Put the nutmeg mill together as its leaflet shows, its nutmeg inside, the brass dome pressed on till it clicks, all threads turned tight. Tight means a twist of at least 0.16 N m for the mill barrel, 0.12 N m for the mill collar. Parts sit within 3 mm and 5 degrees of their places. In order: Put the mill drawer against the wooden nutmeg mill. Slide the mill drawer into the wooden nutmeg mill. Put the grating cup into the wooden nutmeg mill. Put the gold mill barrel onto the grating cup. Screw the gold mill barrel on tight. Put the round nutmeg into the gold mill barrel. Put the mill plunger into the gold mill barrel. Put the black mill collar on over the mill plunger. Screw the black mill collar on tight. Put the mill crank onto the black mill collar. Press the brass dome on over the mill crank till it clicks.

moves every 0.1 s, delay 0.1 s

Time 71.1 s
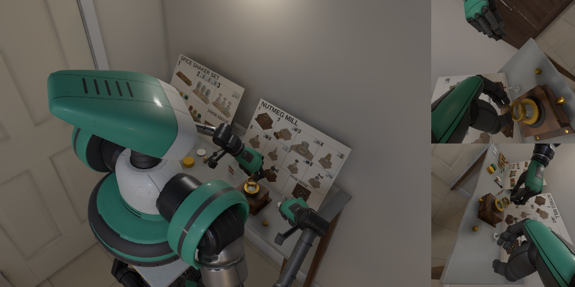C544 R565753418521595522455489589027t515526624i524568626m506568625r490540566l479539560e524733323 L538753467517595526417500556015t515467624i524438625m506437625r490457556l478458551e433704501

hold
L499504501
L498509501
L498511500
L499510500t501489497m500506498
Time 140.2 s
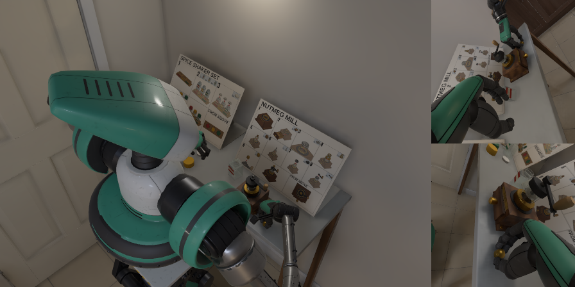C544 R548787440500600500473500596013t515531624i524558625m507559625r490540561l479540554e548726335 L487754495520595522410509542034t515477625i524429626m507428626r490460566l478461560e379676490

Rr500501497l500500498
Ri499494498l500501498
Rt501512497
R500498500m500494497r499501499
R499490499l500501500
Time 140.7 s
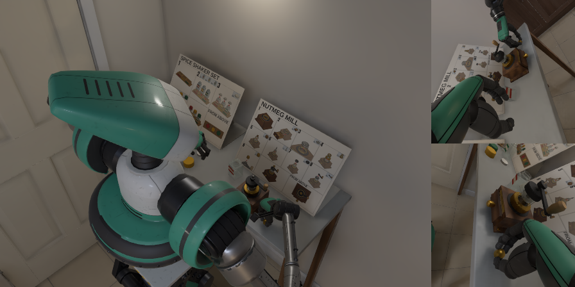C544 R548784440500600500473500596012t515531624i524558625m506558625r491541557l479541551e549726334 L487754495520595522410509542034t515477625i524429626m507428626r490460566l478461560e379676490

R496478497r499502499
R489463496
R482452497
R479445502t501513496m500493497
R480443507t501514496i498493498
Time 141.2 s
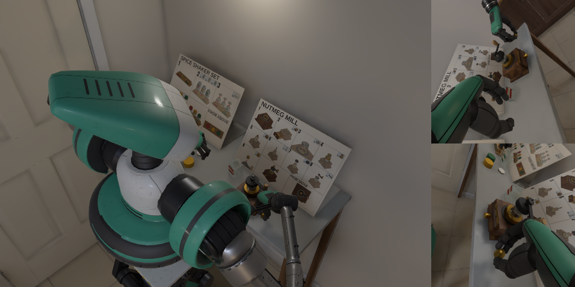C544 R544769439500600500473500596012t516531624i524558625m506558625r490543556l478542551e551723332 L487754495520595522410509542034t515477625i524429626m507428626r490460566l478461560e379676490

R481442513
R483443517
R485444521e509504544
R487445524500501501500
R490446528
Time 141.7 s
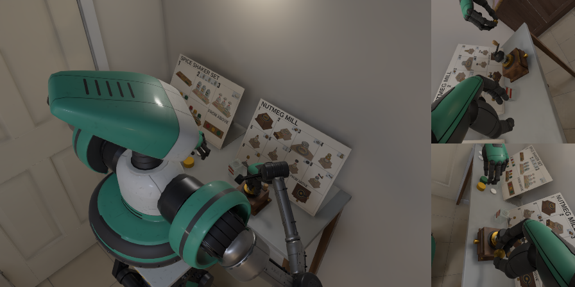C544 R535742444500600500472500596012t516531624i523558625m506558625r490543556l478542551e557723346 L487754495520595522410509542034t515477625i524429626m507428626r490460566l478461560e379676490

R494452533
R503468541
R511490545
R513520533
R510545516
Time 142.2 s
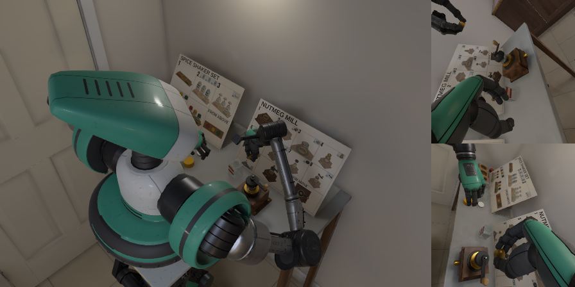C544 R534720464500600499473501596012t516531624i523558626m506558625r490543556l478542551e560718374 L487754495520595522410509542034t515477625i524429626m507428626r490460566l478461560e379676490

R506556504
R503555499
R501544498
R500530499
R500515499
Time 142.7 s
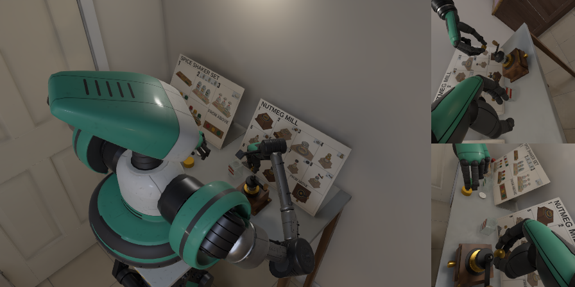C544 R536742469499600500473500596012t516531624i523558626m506558625r490543556l478542551e555724368 L487754495520595522410509542034t515477625i524429626m507428626r490460566l478461560e379676490

hold
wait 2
R500500500
hold
R500503500502500501500
R500505500504500501500
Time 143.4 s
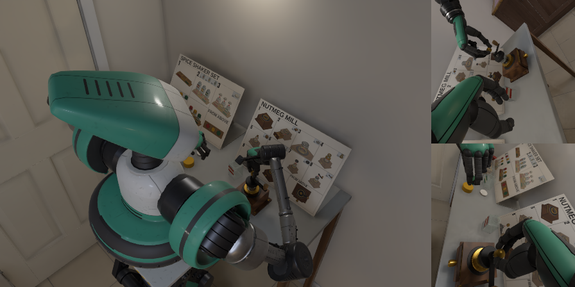C544 R536748469500600500473500596012t516531624i523558626m506558625r490543556l478542551e554725366 L487754495520595522410509542034t515477625i524429626m507428626r490460566l478461560e379676490

R501506500503500501500
R501504500502500501500t500514495
R500504500
R499505500
R500505500
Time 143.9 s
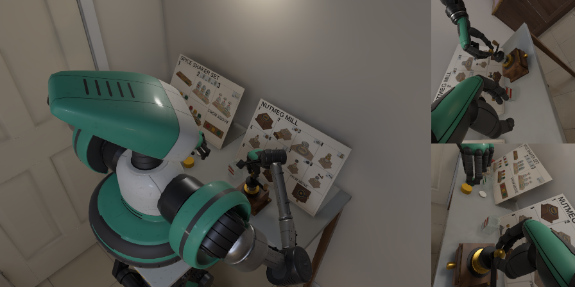C544 R537750469498600505473495596012t515531624i523558625m506558625r490543556l478542551e553726363 L487754495520595522410509542034t515477625i524429626m507428626r490460566l478461560e379676490

R500504500
R500502500
R500501500
hold
hold
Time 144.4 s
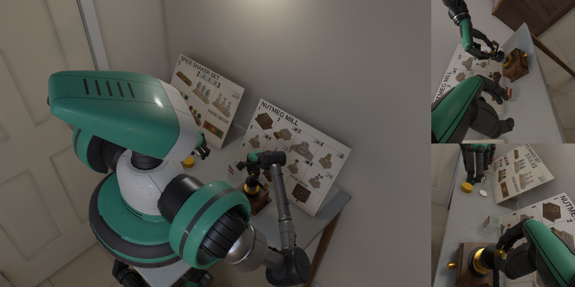C544 R536752469498600505473495596012t515531624i523558625m506558625r490543556l478542551e553727363 L487754495520595522410509542034t515477625i524429626m507428626r490460566l478461560e379676490

hold
R500502500t501521493i499490496m500490495
R500504500t502525490i498487495m499488494
R500506500t502526490m499487494
R500507499
R500507499
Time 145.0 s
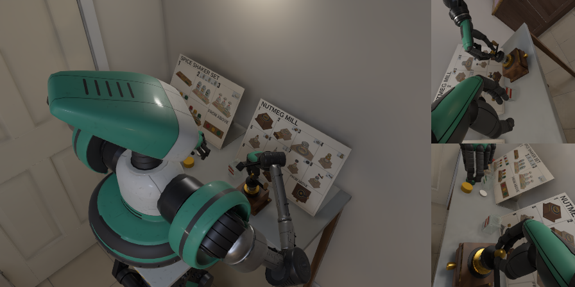C544 R536753470498600505473494596011t515532624i524557625m506558625r490543556l478542551e553727363 L487754495520595522410509542034t515477625i524429626m507428626r490460566l478461560e379676490

hold
R501503500
R501500499
R501497499
R500495499
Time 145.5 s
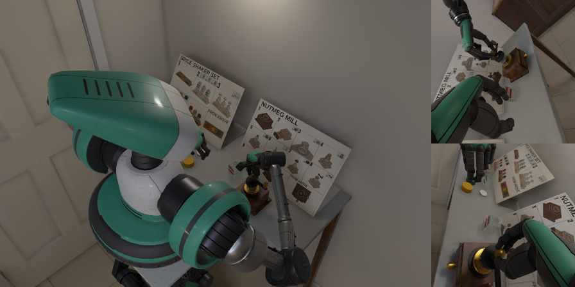C544 R536753469498600505473495596011t515532624i524557625m506558625r490543556l478542551e553727363 L487754495520595522410509542034t515477625i524429626m507428626r490460566l478461560e379676490

hold
hold
hold
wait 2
R500498500
hold
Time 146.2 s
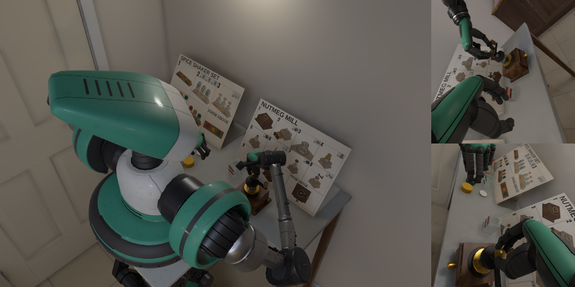C544 R536752469498600505473495596011t515532624i524557625m506558625r490543556l478542551e553727363 L487754495520595522410509542034t515477625i524429626m507428626r490460566l478461560e379676490

hold
hold
R500502500500498500500
R500504500500497500500
R500503500
R500501500500499500500t504526490
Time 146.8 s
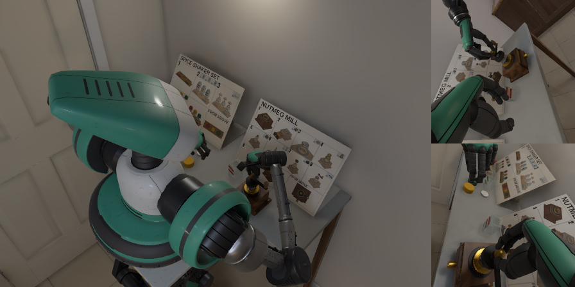C544 R536753469498600505471495596011t515532624i524557625m506558625r490543556l478542551e553727363 L487754495520595522410509542034t515477625i524429626m507428626r490460566l478461560e379676490

hold
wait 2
Rt502519493i498490496m500490495
R500499500t500507498i499497499m500496499
Rt500499500i500501500m500501500
Rt500499500i500501500
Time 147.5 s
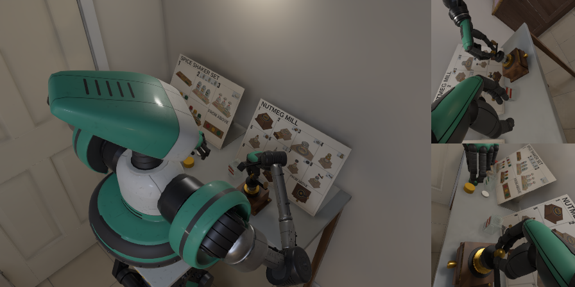C544 R536753469498600505470495595012t516531624i524558625m506558625r490543556l478542551e553727363 L487754495520595522410509542034t515477625i524429626m507428626r490460566l478461560e379676490

Rt500499500i500502500m500502500
Rt500499500i500502500m500502500
Rt500495500i500508500m500507500r500499501l500499501
R500498500t500490500i500511500m500511500r500499502l500500503
R500491500t500492500r500498506l500499503
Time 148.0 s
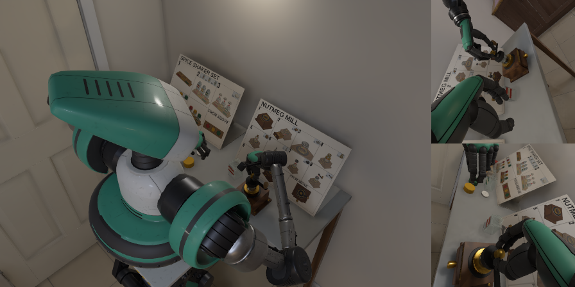C544 R536753469498600505470495595019t515528624i524562626m506562626r490543556l478542551e553726363 L487754495520595522410509542034t515477625i524429626m507428626r490460566l478461560e379676490

R502482497t500497500r500499504l501497504
R509477484503499497500r501497504l501498505
R517476468506498495500r500498503l500500503
R522484454511497492500r500499503l500501503
R525493448515496490500l500500502
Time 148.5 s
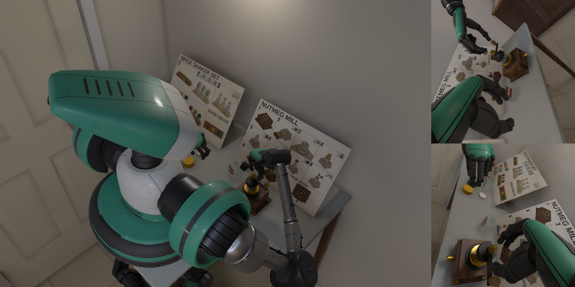C544 R540744463502600509469492595035t515522624i524571626m506572626r490539563l478539557e557724356 L487754496520595522410510542034t515477625i524429626m507428626r490460566l478461560e379676490

R526501446513495489500e498473420
R526504447508495490500r500501501e498461428
R526508450501495492500r500501501
R527511453495496495500r500501501
R526515457493497497500
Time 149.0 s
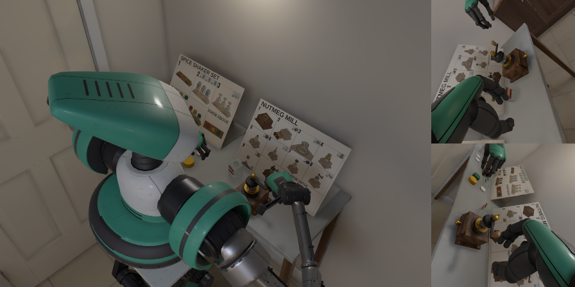C544 R555744436517595527460481590035t515522624i524571626m506572626r490540565l478539559e557707318 L487754495520595522410510542034t515477625i524429626m507428626r490460566l478461560e379676490

R522518462495498497500r500500501
R515519473498498497500
R508517485
R504510494
hold
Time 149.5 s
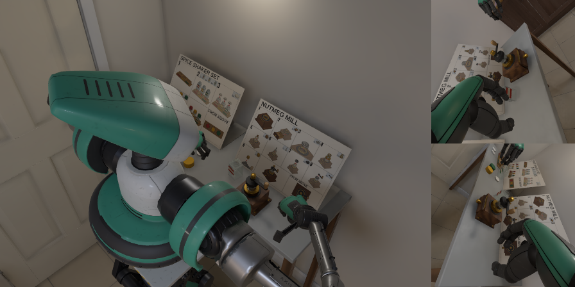C544 R565753419521595522456489589035t515522624i524571626m506572626r490540566l478539559e560682309 L487754495520595522410509542034t515477625i524429626m507428626r490460566l478461560e379676490

hold
R500500499
hold
hold
hold
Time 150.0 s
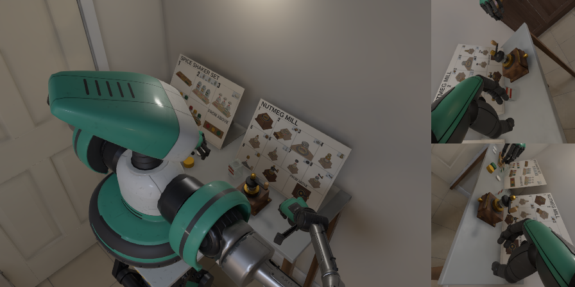C544 R565754418521595522456489589035t515522624i524571626m506572626r490540566l478539559e560681309 L487754495520595522410509542034t515477625i524429626m507428626r490460566l478461560e379676490

hold
hold
hold
hold
hold
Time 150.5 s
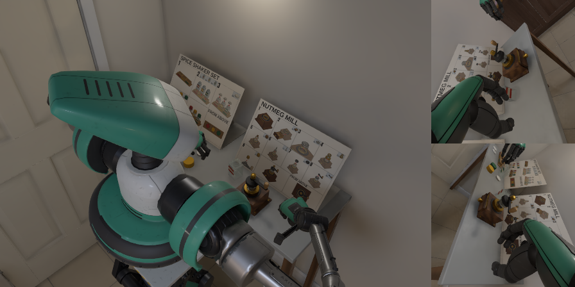C544 R565754418521595522456489589035t515522624i524571626m506572626r490540566l478539559e560681309 L487754495520595522410509542034t515477625i524429626m507428626r490460566l478461560e379676490

hold
hold
